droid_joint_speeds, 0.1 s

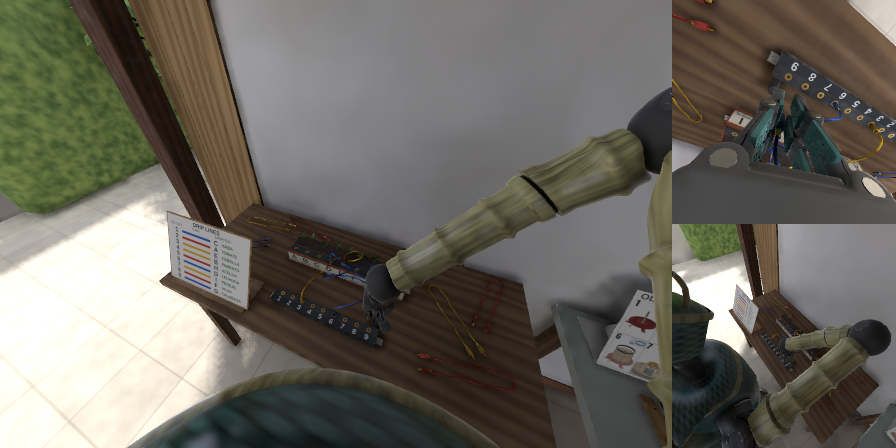R joints 118 7 44 131 -109 -45 114, 490 55 186, 19 4 -98, -20 98 0, 12. Torso joints 807. Base. Head 23 42. Camera 127 33 863, 69 29 -67, 39 -92 0

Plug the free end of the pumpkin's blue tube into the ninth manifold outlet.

[-0.46, -0.15, -0.03, -0.04, -0.81, -0.55, 1.12, 1.00, 0.003, 0.000, 0.000, 0.00, 0.00, 0.00]
